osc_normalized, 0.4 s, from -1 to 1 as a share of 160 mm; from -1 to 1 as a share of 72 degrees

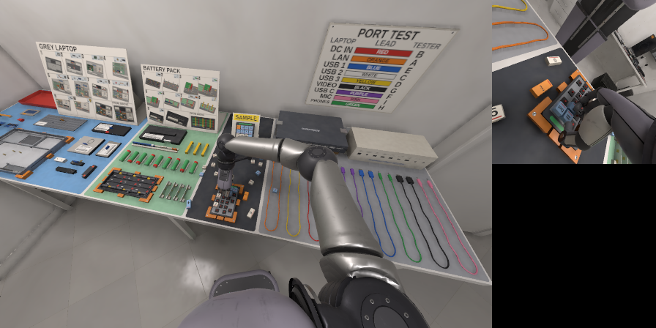R 457 9 24, 14 -5 -99, -93 32 -15, 12, tips 14 21 91, 15 55 88, 5 37 62, -8 34 55. Base. Head -8 52. Camera 122 -11 610, 61 -9 -79, -14 -99 0

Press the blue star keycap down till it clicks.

[0.004, 0.000, 0.055, 0.006, 0.013, -0.001, 0.59, 0.000, 0.000, 0.000, -0.006, 0.029, 0.023, 0.000, 0.000, 0.000, 0.000, 0.000, 0.000, 0.000, 0.000, 0.000, 0.000, 0.000]
